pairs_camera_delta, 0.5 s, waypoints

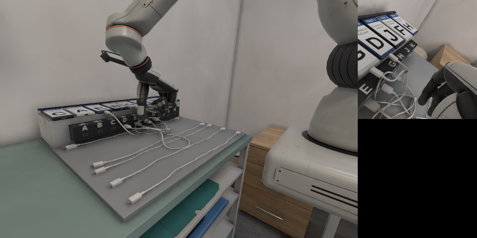R -91 -1 628, -6 95 32, 58 -23 78, 32, tips 22 30 160, 22 104 163, 9 62 106, -14 57 94, -30 56 85. Base. Camera 254, 5 -96 -27

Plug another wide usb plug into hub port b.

position x=+93 y=-27 z=+38 rotation rx=+1.0 ry=-8.8 rz=+4.1 grip=+27 thumb thumb_x=+3 thumb_y=-18 thumb_z=+17 index index_x=-1 index_y=+18 index_z=+15 middle middle_x=+0 middle_y=+0 middle_z=+0 ring ring_x=+0 ring_y=+0 ring_z=+0 little little_x=+0 little_y=+0 little_z=+0 | base forward=+0 left=+0 turn_left=+0.0
